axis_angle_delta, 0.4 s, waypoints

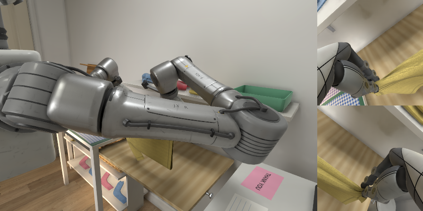R 538 -158 1004, -13 -1 -99, 99 3 -13, 0, tips 17 42 135, 26 54 136, 3 52 135, -11 50 131. L 528 138 1004, -12 0 -99, -99 -3 12, 0, tips 17 -40 136, 26 -55 136, 9 -58 136, -12 -52 131. Base. Camera 2 -589 1299, 70 66 -29, 69 -72 2

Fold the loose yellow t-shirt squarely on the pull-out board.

right position: -0.8 0.0 1.5; rotation: -0.16 0.99 0.01 0.6; thumb: 0.6 4.3 -2.4; index: -0.8 -2.4 -1.2; middle: 0.2 -1.2 -0.7; ring: 0.0 0.2 0.0
left position: -0.7 0.0 1.6; rotation: -0.18 0.98 0.02 1.0; gripper: 0.0; thumb: 0.7 -4.5 -2.5; index: -0.8 2.5 -1.3; middle: -0.4 1.5 -0.8; ring: 0.0 -0.1 0.0
base: 0.0 0.0 0.0
